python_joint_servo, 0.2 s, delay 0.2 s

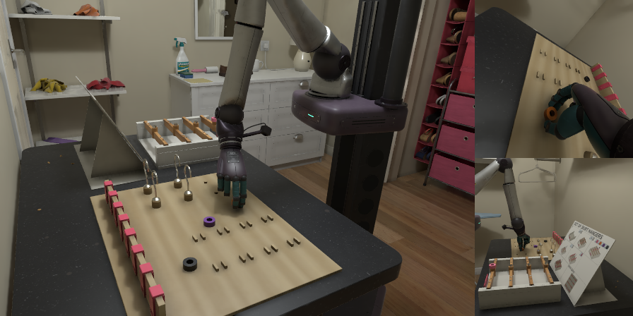R joints -16 54 -5 116 98 38 -162, 406 187 764, 0 0 -100, 16 99 0, 29, tips 15 24 124, 24 68 125, 6 68 125, -10 40 66, -22 39 60. Torso joints 691. Base. Camera 649 987 1223, -27 -89 -37, -96 28 3
arm.servo_j([-0.282, 0.936, -0.083, 2.017, 1.716, 0.662, -2.821])
arm.gripper.move(0.029)
arm.move_thumb(0.015, 0.024, 0.124)
arm.move_index(0.024, 0.068, 0.125)
arm.move_middle(0.006, 0.068, 0.125)
arm.move_ring(-0.010, 0.040, 0.066)
arm.move_little(-0.022, 0.039, 0.060)
torso.move(0.691)
base.move(0.000, 0.000, 0.000)

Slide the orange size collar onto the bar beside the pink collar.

arm.gripper.move(0.009)
arm.move_thumb(0.015, 0.029, 0.124)
arm.move_index(0.024, 0.061, 0.126)
arm.move_middle(0.006, 0.062, 0.125)
arm.move_little(-0.021, 0.039, 0.059)
